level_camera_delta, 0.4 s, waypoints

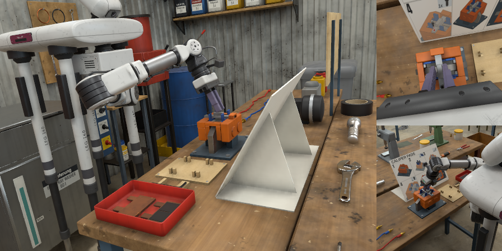R 83 252 1058, 36 91 -20, -44 -3 -90, 17. Base. Camera 400, -3 28 96, 99 11 0

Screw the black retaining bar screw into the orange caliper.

R482497510485414533500 B500500500
